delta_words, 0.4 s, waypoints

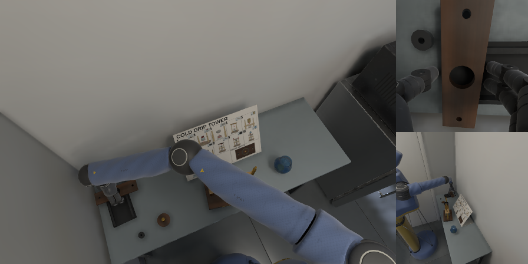R -444 1308 330, -1 100 0, 36 0 -93, 75, tips 0 -50 177, 15 48 178, -15 48 178. Base. Camera 1342, -1 89 46, 100 1 0

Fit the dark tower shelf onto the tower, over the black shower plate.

R up 1 near 1 close 10t500505500i500495500m500495500 B500500500
